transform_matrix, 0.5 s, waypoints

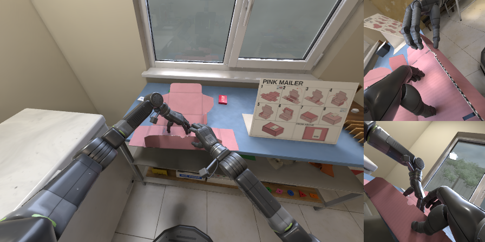R 513 5 79, 59 47 -65, 52 39 76, 43, tips 23 11 125, 21 67 125, 4 71 124, -12 69 122, -28 71 109. L 586 88 16, 2 0 -100, -5 100 0, 83, tips 14 0 125, 21 -100 126, 2 -97 124, -13 -99 122, -28 -99 105. Base. Head 6 38. Camera 124 9 543, 72 8 -69, 11 -99 -1
right matrix: -0.613 0.522 0.593 0.513 0.790 0.393 0.470 0.005 0.012 0.757 -0.653 0.079; gripper: 0.043; thumb: 0.023 0.011 0.125; index: 0.021 0.067 0.125; middle: 0.004 0.071 0.124; ring: -0.012 0.069 0.122; little: -0.028 0.071 0.109
left matrix: -0.999 -0.049 0.021 0.586 -0.049 0.999 0.002 0.088 -0.021 0.001 -1.000 0.016; gripper: 0.083; thumb: 0.014 0.000 0.125; index: 0.021 -0.100 0.126; middle: 0.002 -0.097 0.124; ring: -0.013 -0.099 0.122; little: -0.028 -0.099 0.105
base: 0.000 0.000 0.000
head: 0.106 0.664

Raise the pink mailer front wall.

right matrix: -0.612 0.548 0.570 0.494 0.791 0.422 0.443 -0.022 0.003 0.722 -0.692 0.092; gripper: 0.048; thumb: 0.015 0.013 0.124; index: 0.021 0.080 0.126; middle: 0.004 0.082 0.125; ring: -0.012 0.082 0.122; little: -0.027 0.083 0.110
left matrix: -0.999 -0.045 0.003 0.583 -0.045 0.999 0.008 0.092 -0.003 0.008 -1.000 0.001; gripper: 0.088; thumb: 0.015 0.003 0.125; middle: 0.004 -0.098 0.125; ring: -0.013 -0.100 0.122; little: -0.028 -0.100 0.105
